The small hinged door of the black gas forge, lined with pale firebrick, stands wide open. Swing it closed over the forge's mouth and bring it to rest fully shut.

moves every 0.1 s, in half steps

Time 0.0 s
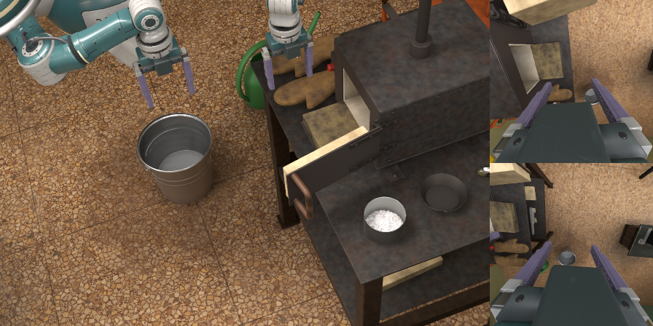C552 R430783513500600500406500467080e378739504 L493806540500600500406500467080e499757594

L500500500500500500460
L505502483500500500460
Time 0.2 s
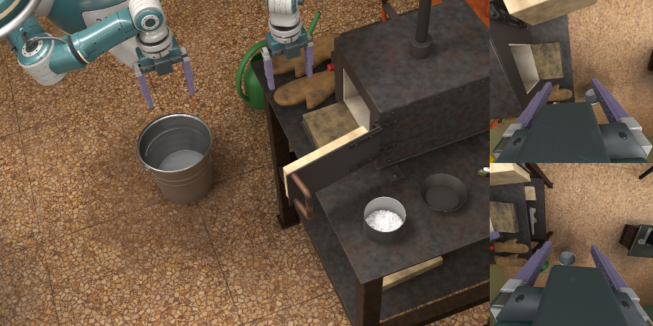C552 R430783513500600500406500467080e378739504 L493806540500600500406500467080e499757594

L512502457498500499460e498518460
L519504427496500498460e497516433
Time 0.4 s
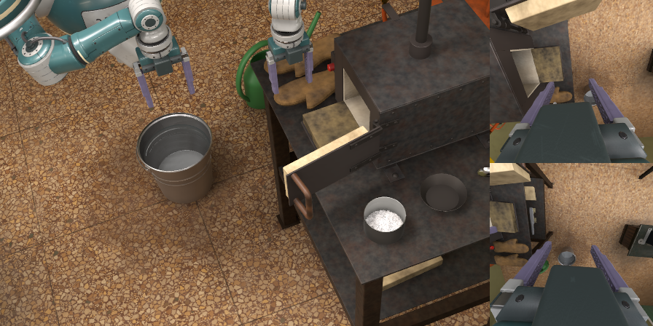C552 R430783513500600500406500467080e378739504 L494806535500600499406500467065e499759591

L530506404493500495460e493510416
L533508390491500491460e486514408
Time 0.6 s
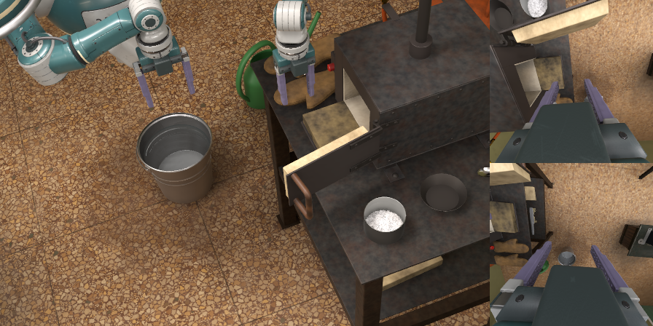C552 R430783513500600500406500467080e378739504 L497807525501600498406501467047e498760583

L536510385487500490460e479512410
L536514385485500489460
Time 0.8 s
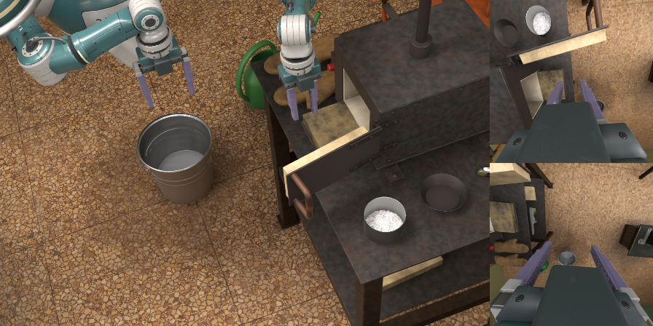C552 R430783513500600500406500467080e378739504 L501808514504600494406502467029e496762573

L536516385483500488467
L536522385482500487500
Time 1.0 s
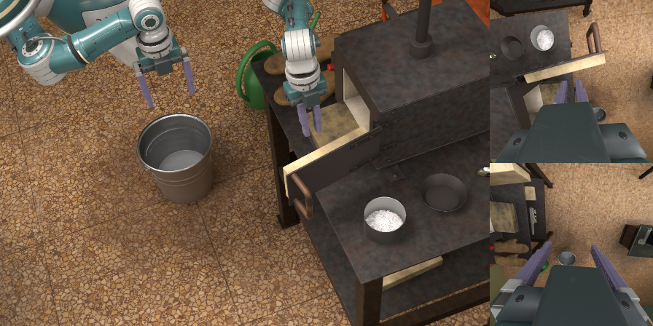C552 R430783513500600500406500467080e378738504 L503809505507599490406503467015e493762565

L535528386482500487500
L532540403485500489500
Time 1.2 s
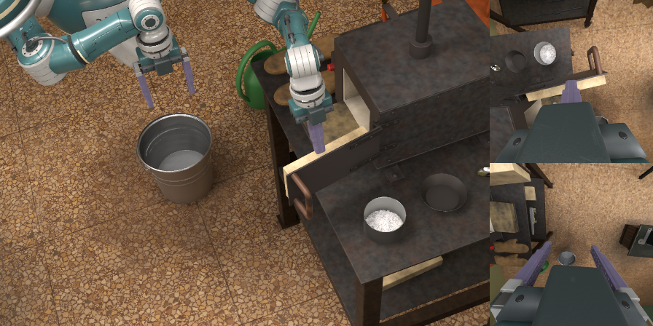C552 R430783513500600500406500467080e378739504 L507812494510598485406505466000e489762557

L525552424487500490500
L514560458490500493500
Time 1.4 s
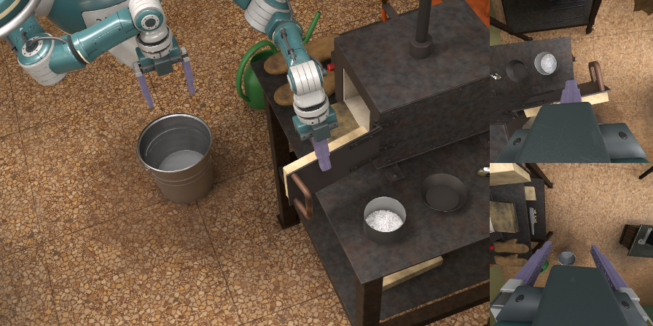C552 R430783513500600500406500467080e378739504 L509818485514597480406506466000e484761550

L501564492492500494500
L488554521
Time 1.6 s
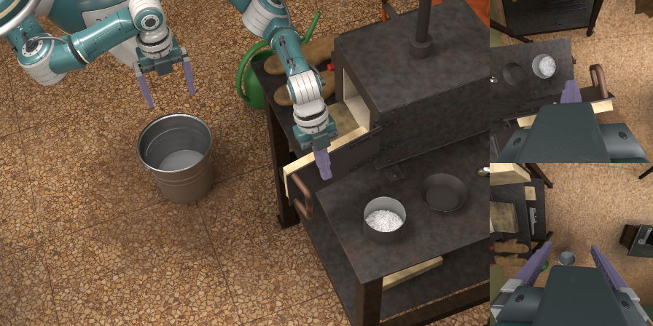C552 R430783513500600500406500467080e378739504 L509824485515596478406507466000e482763550

L478532540
L468512553502498496500
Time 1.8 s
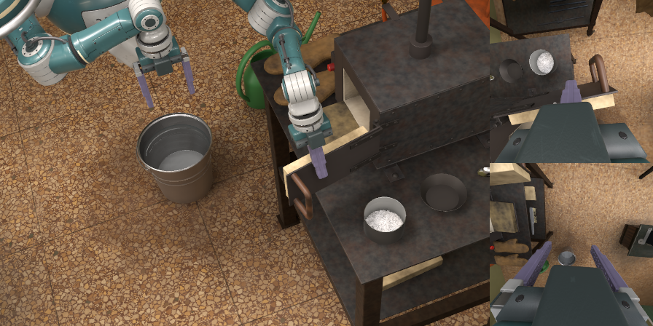C552 R430783513500600500406500467080e378739504 L507827489516596478406508466000e485768555

L457504568504498495500
L453504586508498492500
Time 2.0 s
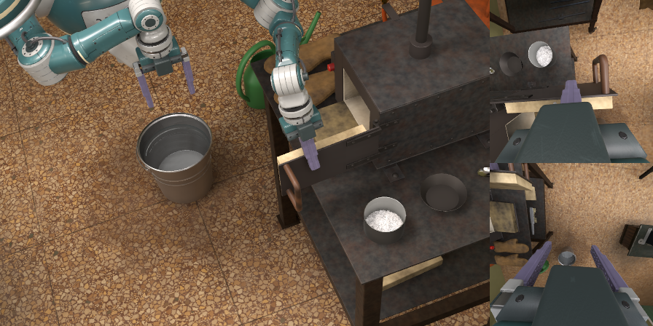C552 R430783513500600500406500467080e378739504 L502827496519596479407511466000e488770562

L455504602510498493500
L465502614510498491500
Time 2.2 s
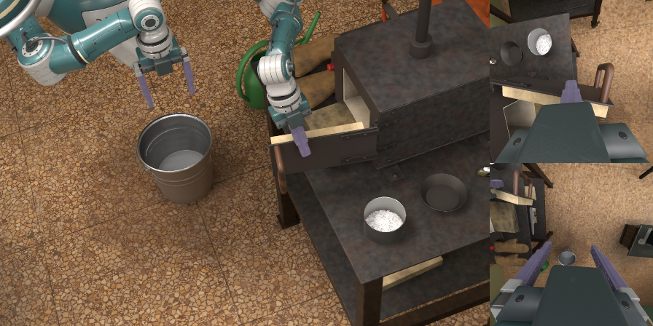C552 R430783513500600500406500467080e378739504 L499827504521596481407514465000e491772570

L480502618512498492500
L499502620512498492500
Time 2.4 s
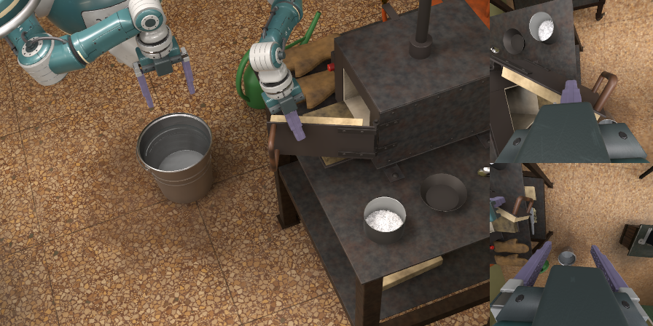C552 R430783513500600500406500467080e378739504 L497827516525596484408518465000e494771579

L515502618512498492500
L531502617513498490500
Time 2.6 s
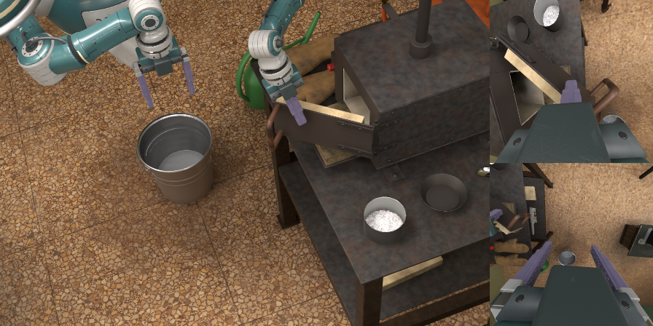C552 R430783513500600500406500467080e378739504 L498827527528595488409522466000e496767588

L545500612513496490500
L560500601510496491500
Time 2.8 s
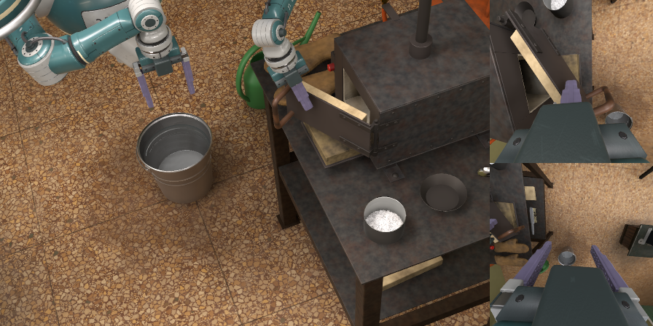C552 R430783513500600500406500467080e378739504 L503827541532594492410528466000e498760596

L570500590510498491500
L567498571510498493500
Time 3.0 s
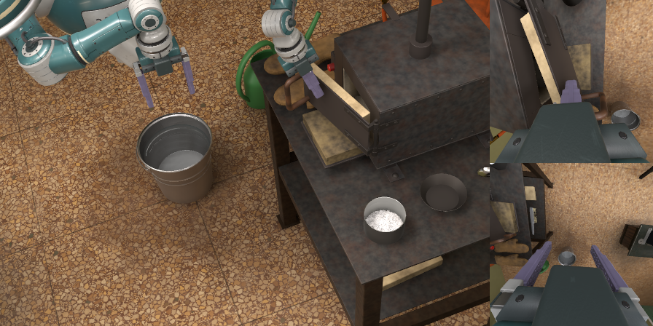C552 R430783513500600500406500467080e378739504 L511827549535594496411531466000e499750601

L558498552507498494500
L545500531504498495500
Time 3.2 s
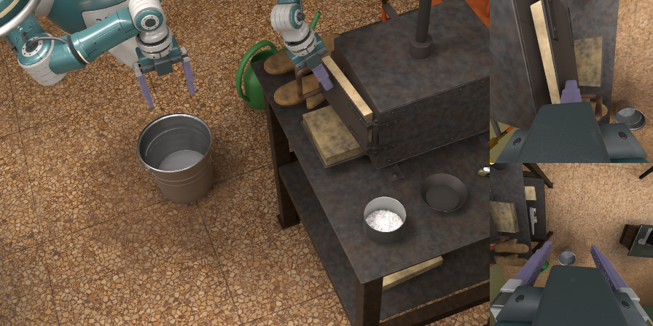C552 R430783513500600500406500467080e378739504 L516827554536593497412533466000e499744603

L535500520
L521500512503500499500
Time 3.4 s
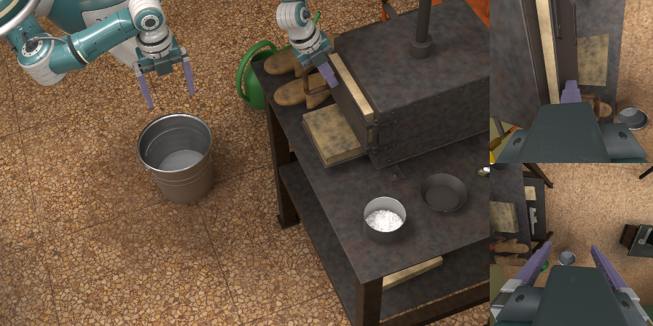C552 R430783513500600500406500467080e378739504 L518827555536593498412534466000e499742604

hold
hold
